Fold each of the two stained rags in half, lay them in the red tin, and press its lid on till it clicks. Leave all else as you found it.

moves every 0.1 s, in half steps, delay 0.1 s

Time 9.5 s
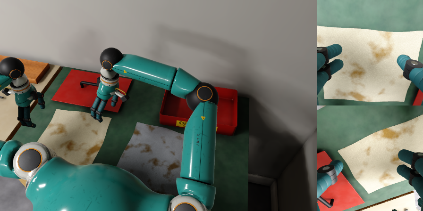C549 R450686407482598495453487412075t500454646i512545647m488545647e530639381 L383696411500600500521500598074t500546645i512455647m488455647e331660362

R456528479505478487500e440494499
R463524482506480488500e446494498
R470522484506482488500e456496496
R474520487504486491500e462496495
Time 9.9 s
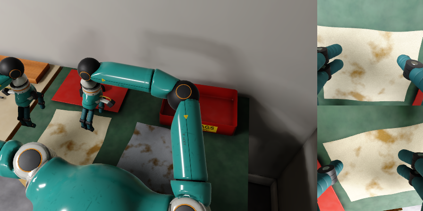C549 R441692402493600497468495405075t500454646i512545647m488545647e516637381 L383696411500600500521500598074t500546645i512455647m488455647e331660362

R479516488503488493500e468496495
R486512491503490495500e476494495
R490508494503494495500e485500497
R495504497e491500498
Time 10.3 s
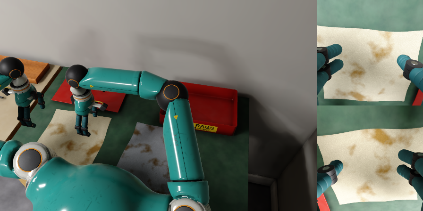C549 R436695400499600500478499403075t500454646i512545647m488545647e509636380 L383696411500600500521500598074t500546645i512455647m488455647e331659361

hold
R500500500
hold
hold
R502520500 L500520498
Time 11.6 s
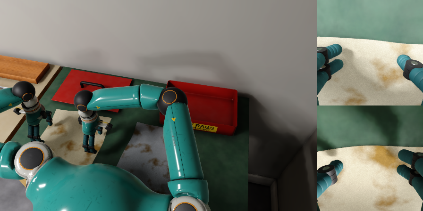C549 R438723398500600498480498402075t500454646i512545647m488545647e510649385 L384723409500600499520501598075t500546645i512455647m488455646e331660357

R500514500 L500514500
R500514500 L500514500
hold
Lt500501501
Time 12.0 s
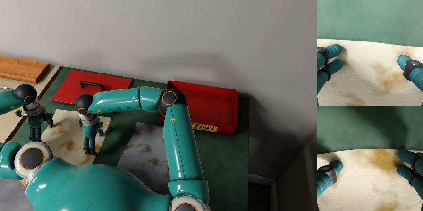C549 R438724398499600499479499402075t500453646i512545646m488545647e510649385 L384724409499600499520501598075t500546645i512454646m488454646e331660358

hold
Rt500504500i500495501m500496500 Lt500495501i500505501m500505501
Rt500505500m500495500 L500512500i500506501m500506501
L500510500t500495500
Ri500495500m500495500
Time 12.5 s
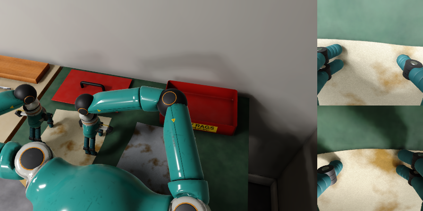C549 R438724397499600499480499402074t500453645i512545646m488543646e510649385 L384724409499600499521501598073t500545646i512455646m488455646e331660357

R500514500500500500500t500501500m500495500 Lt500495500i500505500m500505500
Rm500495500
Rt500501500i500500501m500495500
Rt500501500m500495500
Li500505500m500505500
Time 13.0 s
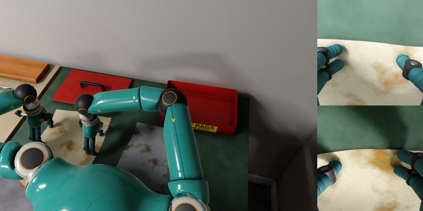C549 R438724397499600499480499402073t500452645i512544646m488541646e510649385 L384724409499600499521501598073t500545646i512456646m488456646e331660358

Li500501500m500501500
Rm500495500
Lt500493499i500506500m500506500
Ri500499500m500499500 L500512500t500480497i500516499m500516499
Rt500514499i500490499m500491499 Lt500468493i500526497m500526497
Rt500527496i500480498m500481497 Lt500466491i500530495m500530495
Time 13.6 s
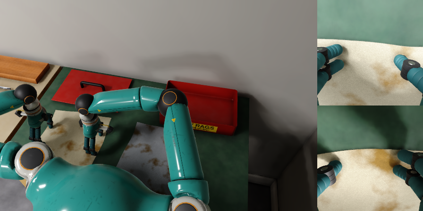C549 R438724397499600499480499402073t500452645i512544646m488540646e510650385 L384724408499600499521501598063t500537645i512458646m488457646e331660357

Rt500537492i500472496m500473494 L499510506t500473491i500530494m500531494
Rt500535491i500471495m500475494 Lt500482494i500525494m500529494
Rt500526492i500469494m500479495 Lt500488496i500517496m500525494
Rt500515495i500469493m500484496 Lt500491498i500512497m500517496
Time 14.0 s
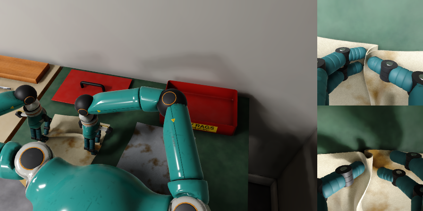C549 R438725397499600498480498402017t500488638i512530644m488514641e510650385 L384725409500600498521502598000t500504635i512490640m488487641e331660358

Rt500511497i500475494m500487497 Lt500491497i500512497m500513497
Rt500509498i500482496m500488497 Lt500489497i500512497m500513497
Rt500510497m500487496 Lt500489496i500513496m500514496
R501504504t500511496i500487497m500486496 Lt500487494i500514495m500515495
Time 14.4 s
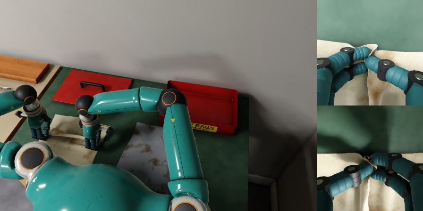C549 R438725397499600499479499402000t500495638i512509642m488506642e510650386 L384725409500600499521501598000t500503638i512492643m488491643e331660357

Rt500513494i500486495m500485494 Lt500486493i500515494m500516494
Ri500485495m500484494 Lt500485492m500517493
Rt500515493i500485494m500484493 Li500515493
Ri500484494m500483492 Lt500485491i500516492m500518492
Rt500516492
Rt500516491i500483493m500482491 Lt500485491
hold
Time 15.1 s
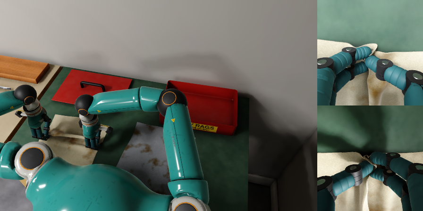C549 R438725397499600499479499402000t500495640i512508643m488505644e510650385 L384724409500600499521501598000t500502639i512494643m488491643e331660357

hold
R501498506t500512494i500487495m500485493 L501496504500500500500t500489495i500512495m500514495
R499484506t500507497i500491497m500489496 L503482503t500494498i500508497m500510497
R497464505t500505499i500493498m500492497 L503464503t500496499i500506498m500507498
R497450503t500503500i500495499m500493498 L504452501502500500500t500497500i500505498m500506498
R499456502502500500500t500503500i500496499m500494498 L504458501t500498500i500504498
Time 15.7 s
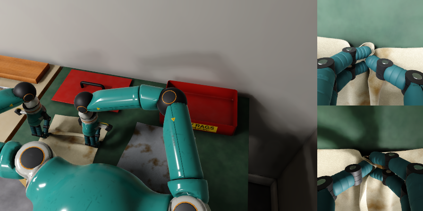C549 R438721398500600499480499402000t500494641i512507644m488505645e510648385 L384720409500600499521501598000t500503640i512493644m488492645e331660357

R499468502t500502500 L502472501t500499501i500504499m500505499e502506508
R498484500m500494498 L502486501i500504499
Rt500502500i500496499 L500496502t500500501i500504499
Rt500501500m500495498 Lt500499500
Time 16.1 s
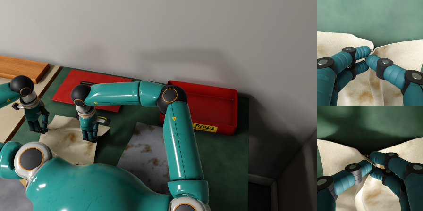C549 R437714398500600500479500402000t500493642i512508645m488505646e510644384 L385714409500600500521500598000t500504642i512492646m488492646e331660358

Lt500499500
Rt500502500
R500498502 L500498500
R501488504 L500488502
R501472506 L501472506
R504446516502500500500 L504446516502500500500
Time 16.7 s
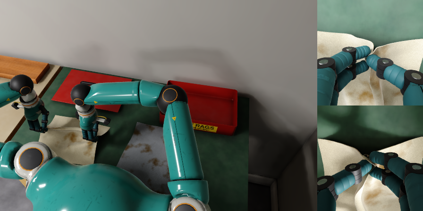C549 R437713399500600500480500402000t500493643i512508646m488505646e510644384 L385712410500600500521500598000t500504642i512492646m488492646e331660358

R506424525504500499500m500494498 L506424527504500499500
R509412537506500499500 L509412537506500499500t500500501
R509412547508500498500 L511412547508500498500e514488552
R512424559512500497500 L512426559510500500500
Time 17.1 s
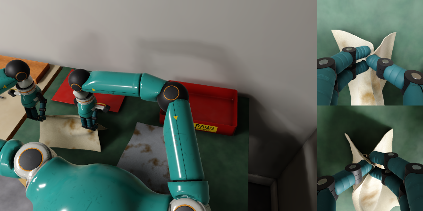C549 R439698404500600503480503402000t500493643i512507646m488505646e510638381 L386697415501600503521497598000t500504642i512492646m488492646e332658364

R514446569514500497500 L514446571512500499500t500498500
R516472576514500497500 L516472578514500497500
R516494576514500497500 L516494576514500497500
R512522553512500497500 L510522551512500497500
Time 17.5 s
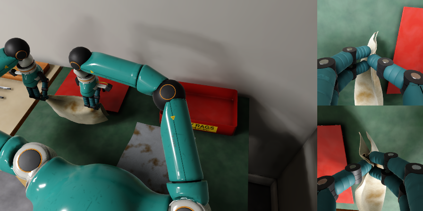C549 R442685421502599513480513403000t500493643i512507646m488505647e506635379 L390685432503599512521487597000t500505643i512493646m488493646e338653378

R505546521508500498500 L505546521510500498500
R497562488 L497562486
R491568463 L491568461
R488566447498500500500 L488566447498500500500e478522450
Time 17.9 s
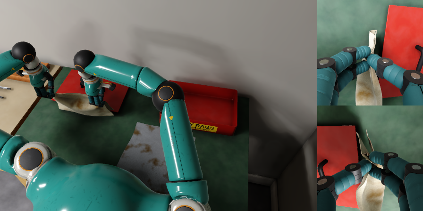C549 R443694425504599517480517404000t500493643i512507646m488505647e507638381 L390693436504598517520482596000t500505643i512493646m488493646e336654375

R486562440496500501500 L488562439494500501500e480524451
R487558437492500502500 L487558437492500502500
R488554441490500502500 L486556440492500502500
R490552447490500502500 L490552447490500502500
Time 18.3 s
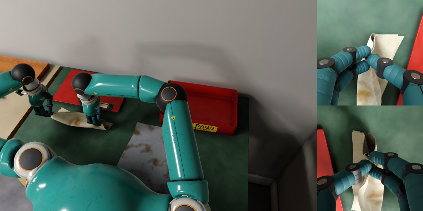C549 R440708412503599514480515403000t500493643i512507646m488505647e509641382 L388707423503599514521485597000t500505643i512493646m488493646e332658364

R489548453490500502500 L492546455490500502500m500504499
R493534469492500502500t500497501i500502500m500501499 L493534469492500502500t500504501i500498500m500499500
R496520482494500501500t500487502i500512501m500513500 L495522481494500499500t500515502i500488501m500488501
R498510492t500480502i500519501m500521500 L498510492t500522502i500481501m500481501
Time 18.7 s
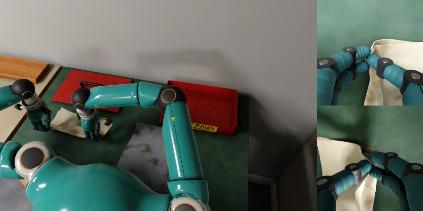C549 R438717402502600508480508402000t500493643i512508646m488505647e509645384 L386717413501600508521492598000t500505644i512493646m488492646e331659357

R499504496t500482502i500517501m500520501 Lt500519501i500483501
Rm500513500 Lm500489500
Li500495500
hold
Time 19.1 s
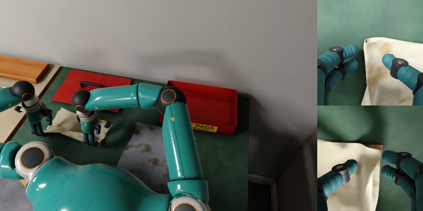C549 R438719401501600507480507402035t500473646i512525647m488525647e509646384 L385719412502600507521493598035t500527645i512475647m488475647e331659356

hold
R500490500 L500490498
R501480498498500500500 L501480496498500500500
R504464493496500501500 L504464493496500501500e500506510
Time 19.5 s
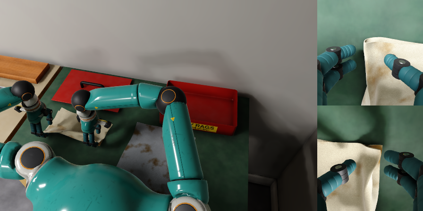C549 R438717401501600506480506402038t500472646i512527647m488527646e510645384 L385717412502600507521493598038t500528645i512473647m488473647e331659356

R513452487496500501500 L514452489494500501500e503504520
R541450480496500501500e545464490 L542450484e509490539
R570456475t500496500i500504500m500504500 L571458479t500504500i500496500m500496500e517484564
R592462472t500488500i500512500m500512500 L596464480t500513500i500487500m500487500
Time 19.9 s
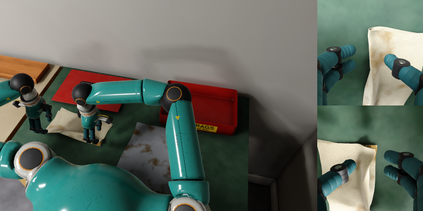C549 R442709398501600504480504402038t500472646i512527647m488527646e515640383 L389708409501600504521496598038t500528645i512473647m488473647e331659360

R606470471t500482500i500518500m500518500 L608470479t500518500i500482500m500482500
R610474470498502500500 L612474480498502500500
R611478472498506499500 L613480482498506500500
R613482474498508499500 L615484483498508499500
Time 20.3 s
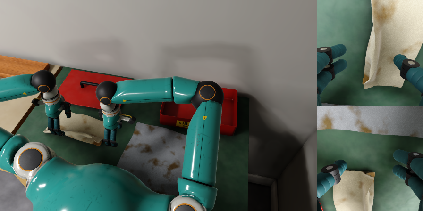C549 R464702392500600504479503402068t500457646i512541647m488542647e537635378 L412701405500600504521496598069t500544646i512458647m488458647e340651382

R615486475496508499500 L618484485496508499500e604454601
R615486475496508499500 L618486485496508499500e615454588
R615486473496508499500 L618486485498508499500e620460575
R609488475498508500500 L611488484498508499500e618468559
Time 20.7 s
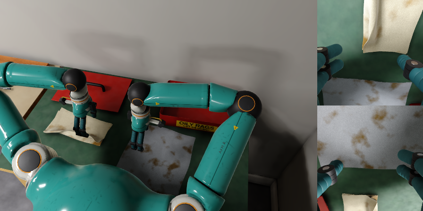C549 R489698386500600502473502404074t500454646i512545647m488545646e561635367 L437698401500600502527498596074t500546645i512455647m488455647e363641405

R600488479498508499500 L602488487498508500500
R574490485498506499500 L576490491498506499500
R547494489498504499500 L548494493500504498500
R519496495 L522498497
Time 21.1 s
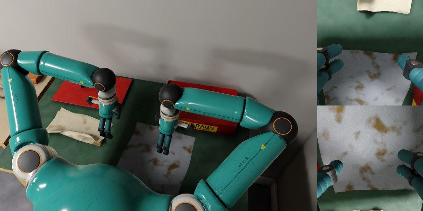C549 R511695381499600500467500405074t500454646i512545647m488545646e580638350 L460695398499600500533500595074t500546645i512455647m488455647e388636416

R506498499e502492491
R500500500e499492496
hold
hold
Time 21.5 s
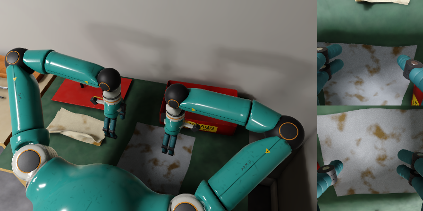C549 R513695380500600500467500406074t500454646i512545647m488545646e580637349 L462695398500600500533500594074t500546645i512455647m488455647e389635416

hold
B499498500
B498491500
B497483500
B496477500
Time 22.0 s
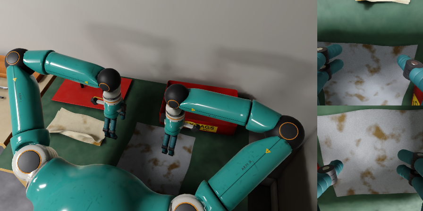C549 R513695380500600499467500406074t500454646i512545647m488545646e581637348 L462695397500600500533500594074t500546645i512455647m488455647e390635415

B495475500
B495479500
B497487500
hold
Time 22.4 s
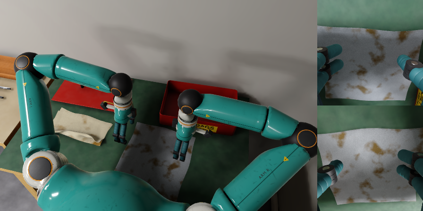C549 R523695374500600500467500406074t500454646i512545647m488545646e590637343 L472695392500600500533500594074t500546645i512455647m488455647e399635410

hold
hold
hold
hold
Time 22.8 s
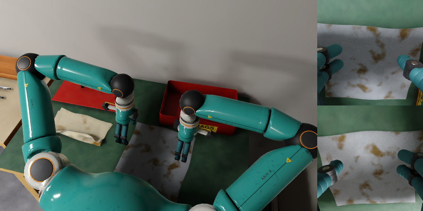C549 R523695374500600500467500406074t500454646i512545647m488545646e591637342 L472695392500600500533500594075t500546645i512455647m488455647e400635410

hold
hold
R500518500 L500516500
R501538498 L500536498
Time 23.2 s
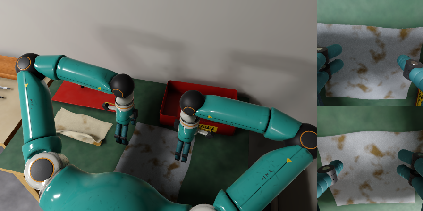C549 R523695374500600500467500406074t500454646i512545647m488545646e591637343 L472695391500600500533500594075t500546645i512455647m488455647e400636410

R501558498 L498558499
R504572499 L496572499498500500500
R504578499 L496578499
R503578497e505532513 L498576499e508530515
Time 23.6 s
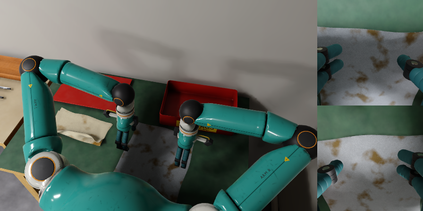C549 R524707373500600499467500406074t500454646i512545647m488545646e592642345 L472707391500600500533500594075t500546645i512455647m488455647e401641412

R501566498e503524512 L498564500
R501552498 L498550500
R501536498 L498536500
R500526500 L500524498
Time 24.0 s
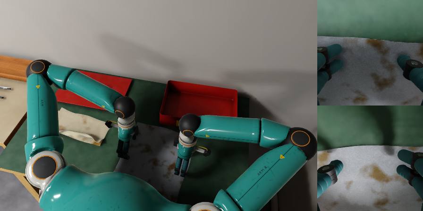C549 R525722373500600499467499406074t500454646i512545647m488545646e593648347 L471721391499600499533501594075t500546645i512455647m488455647e403647415

R500518500 L500516498
R500514500 L500514500
hold
Rm500501501 L500514500500500500500
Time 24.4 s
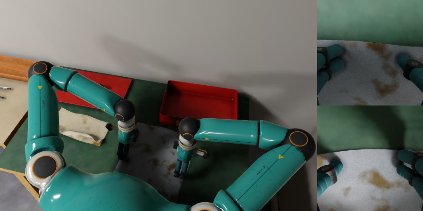C549 R524724373500600499467499405075t500453646i512545646m488545646e593650348 L471724391499600499533501594075t500547645i512455646m488455646e403649416

Ri500501501
Lm500499501
Rt500504500i500495501m500496501 Lt500495501i500505501m500504501
Rm500495501 L500512500t500494500m500505500
R500512500 L500510502i500506500m500505500
Rt500505500i500495500m500495500 Lt500495500m500505500
Ri500495500m500495500 L500512502t500495500m500505500
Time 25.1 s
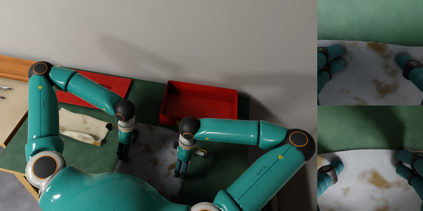C549 R524724372500600498468498405072t500455646i512544646m488544646e593650348 L471724391499600499533502594072t500545645i512456646m488456646e403649416

Li500501500
Rt500505500i500499500m500499500 Lm500501500
hold
Li500501501
R500512502t500505500i500499501m500499501 Lt500495500m500501501
Lt500493500i500506501m500505501
Rt500505500 Lt500480497i500516499m500516499
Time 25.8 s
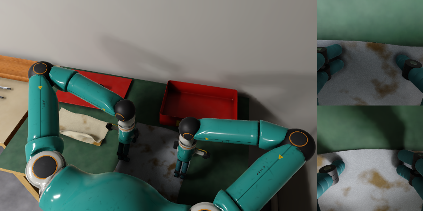C549 R524724373500600499468499405071t500456646i512545646m488545646e593650348 L471724391499600499533501594072t500544645i512455646m488455646e403649416

Rt500501500 Lt500468493i500526497m500525497
Rt500513498i500489500m500489500 Lt500466490i500529495m500529495
Rt500526495i500479498m500479498 Lt500473491i500529494m500531494
Rt500535490i500471496m500472496 Lt500483494i500523495m500529494
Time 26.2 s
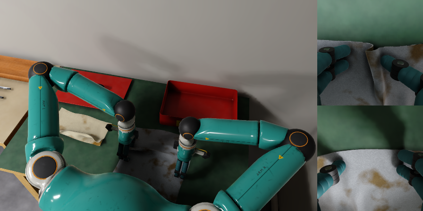C549 R524724373500600499468499405069t500459645i512544646m488544646e593650348 L471724390499600498533502594032t500517640i512471644m488466645e403649416

Rt500530490i500470494m500470494 Lt500488497i500516496m500524494
Rt500520492i500471494m500471494 Lt500491498i500512497m500517496
Rt500513496i500475494m500479495 Lt500490497i500512497m500513497
Rt500509498i500481496m500486497 Lt500489497i500512497m500513497
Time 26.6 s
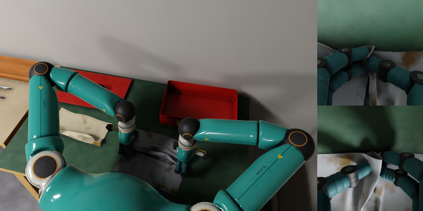C549 R524725373500600499467499406001t500496635i512516641m488513641e593651349 L472725391500600499533501594000t500503636i512491641m488490641e403649416

Rt500509498i500486497m500488497 Lt500488496i500513496m500514496
Rt500510497i500486497m500487497 Lt500487494i500514495m500515495
Rt500512495i500486495m500487495 Lt500486493i500515494m500516494
Rt500513494i500484494m500485494 Lt500485492i500516493m500517493
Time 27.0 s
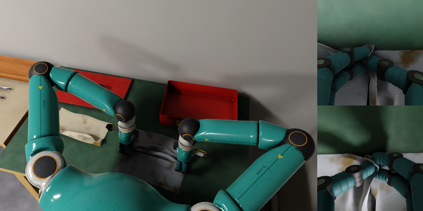C549 R524725373500600499467499406000t500497637i512511642m488510643e593651348 L472724391500600499533501594000t500503639i512492643m488490643e403649416

Rt500514494i500484494 Lm500517493
Rt500514493m500484493 Lt500484491i500516492m500518492
Ri500483493
Rt500515492i500482493m500483493
Rm500483492
Ri500482492
Rt500516491i500481492m500482492
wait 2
R500498502t500512494i500485494m500485494 L500498502t500488494i500512494m500514494
R500484502t500507497i500489496m500489496 L500484502t500493498i500508497m500510497
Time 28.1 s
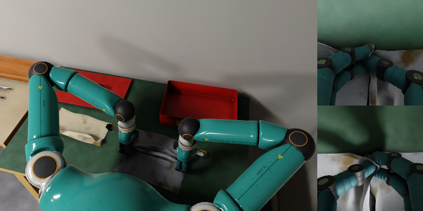C549 R524725373500600500467500406000t500498639i512510644m488510645e593650348 L472724391500600500533500594000t500503639i512492644m488491644e403649416

R499466504t500505499i500491497m500491497 L502466501500500500500t500496499i500506498m500507498
R497452505t500503499i500493497m500493497 L504454501t500498500i500505498m500506498
R497456503t500502500i500494498m500494498 L504458501502500500500t500498500i500505498m500506498
R499468502t500502500 L504470501t500499501i500504499m500505499
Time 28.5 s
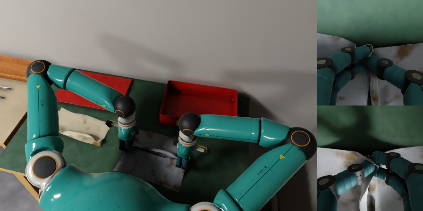C549 R524718373500600500467500406000t500497641i512510645m488510646e593647347 L472718391500600499533501594000t500503641i512492645m488491645e403646415

R498484500t500501500i500495498m500495498 L502484501t500500501
Rt500501500 Li500504499
R500500500t500501500 Lt500499500
Rm500496498
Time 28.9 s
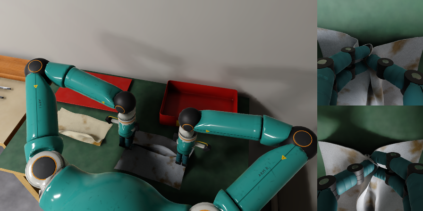C549 R524714374500600500467500406000t500496642i512510645m488509646e592645346 L473714391500600500533500594000t500504642i512492645m488491646e402644414

Rt500501501i500496499 Lt500499500
hold
R500494500t500501500 L500494502
R501482504i500495499m500496499 L501482504m500504499e497488495
R505460511502500500500 L504460509i500503499e495476489
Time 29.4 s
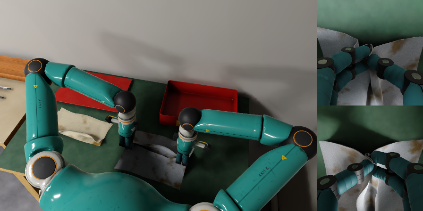C549 R524713374500600499467500406000t500496643i512510646m488509646e593645346 L473713392500600500533500594000t500504642i512492645m488491646e402644414

R506434519504500499500e496468484 L507434521504500499500t500499500
R511416528506500499500t500503499e492462483 L512416532506500499500
R513408540508500498500e491464486 L513410540507500496500i500504499
R518418551509500496500 L518418549509500496500
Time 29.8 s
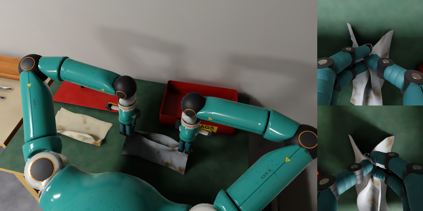C549 R526697379501600503467503406000t500495643i512509646m488508646e592639343 L475697397501600503533497594000t500504642i512492646m488491646e401637411

R520436561509500496500 L522434561512500497500
R525458572511500495500 L525458572512500497500t500498500m500504498
R528480578513500495500m500496498 L527482580514500497500
R523508564513500495500 L521510565514500497500
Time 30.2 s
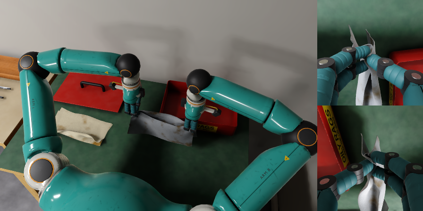C549 R531685393504599511467511406000t500495643i512509646m488508646e589635344 L480685411504599511533489594000t500505643i512492646m488492646e403634410

R512536536511500495500 L512536536509500496500i500504498m500505498
R501556504 L503554503507500496500
R490566476i500495498e511514495 L490566474
R485568454 L483568455500500500500e488514503
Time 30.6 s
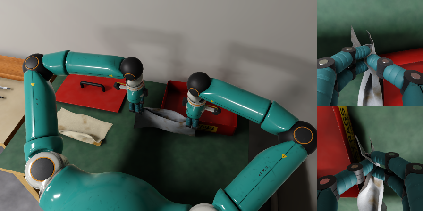C549 R533694399506598516468518407000t500495643i512509646m488508646e590639346 L482693417506598517533482593000t500504643i512492646m488492646e404638412

R481564445498500500500 L481564445496500501500e490510502
R480560441495500503500 L480560441492500502500
R478558441491500504500 L480558441490500502500
R479556445491500504500 L481556445491500504500
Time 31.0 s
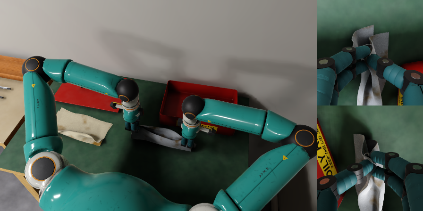C549 R528709385505599513467514406000t500495643i512509646m488508646e592643346 L477709403505599513533486593000t500504643i512492646m488492646e402642413

R482552451491500504500 L482550451491500504500
R487542462490500502500t500501500i500497498m500498499 L487542460490500502500t500499500i500502499m500503499
R492528475492500502500t500491502i500506500m500506501 L492528475t500509502i500494500m500494500
R495516487t500480502i500515500m500515501 L495516487496500501500t500520502i500485500m500485500
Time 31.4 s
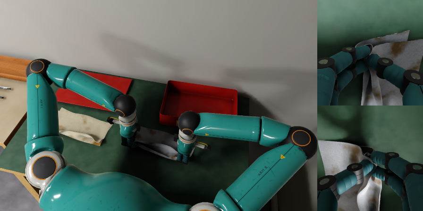C549 R525717377503600508467508406000t500495643i512509646m488508646e592646347 L474717395503600508533492594000t500505643i512492646m488491646e403645414

Rt500478502i500518501m500518501 Lt500522502i500482500m500482500
Lt500516501i500486501
Ri500507500
hold
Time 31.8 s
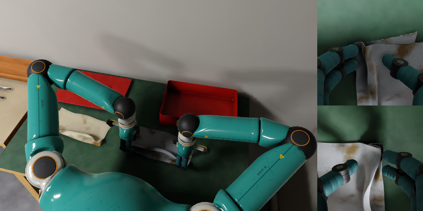C549 R525719376503600507467507406036t500473645i512526647m488526647e592647348 L474719394502600507533493594036t500527646i512474647m488474646e403646415

hold
hold
R500490498498500500500 L500490498
R497478497 L497480497498500500500
R491462496496500501500 L491464496496500501500
